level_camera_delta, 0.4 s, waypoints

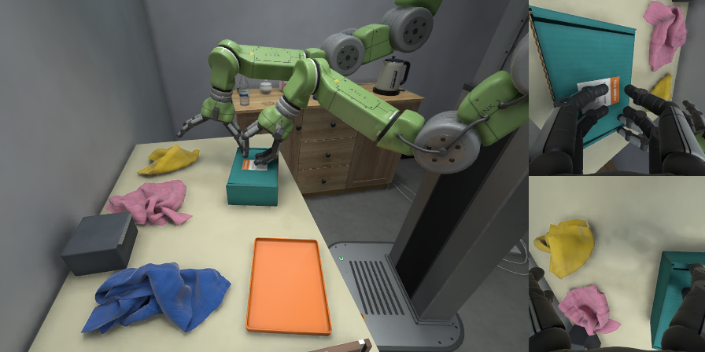R -162 358 696, -26 97 1, 96 26 -5, 126, tips 19 -99 128, 18 100 130, -18 99 130, -18 -99 130. L -34 344 608, -56 83 3, -83 -56 4, 22, tips 19 18 146, 18 -20 147, -18 -20 147, -18 18 147. Base. Camera 1179, 0 57 82, 100 0 0

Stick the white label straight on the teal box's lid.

R501506499500500502500t500500501i500501500m500501499r500499499 L468514510500500500499t500500500i500502500m500501499r500500500 B500500500
